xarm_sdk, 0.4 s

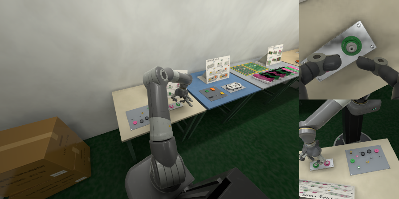R 466 -497 66, 8 -7 -99, -73 -69 -1, 23, tips 0 -25 158, 30 123 159, 0 22 160, -30 122 159. Camera 11 113 777, 62 -37 -70, -52 -86 0
arm.set_servo_cartesian([465.7, -497.1, 66.1, -179.7, -6.2, -46.6])
arm.set_gripper_position(128)
arm.move_thumb(0.0, -24.5, 158.0)
arm.move_index(30.3, 122.8, 158.7)
arm.move_middle(0.0, 21.8, 160.3)
arm.move_ring(-30.3, 122.4, 159.1)

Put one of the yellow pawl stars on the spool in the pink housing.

arm.set_servo_cartesian([460.7, -425.8, 93.8, -180.0, -21.9, -41.1])
arm.set_gripper_position(129)
arm.move_thumb(0.0, -24.7, 158.1)
arm.move_index(30.3, 125.0, 156.5)
arm.move_middle(0.0, 21.9, 160.2)
arm.move_ring(-30.3, 125.7, 155.8)
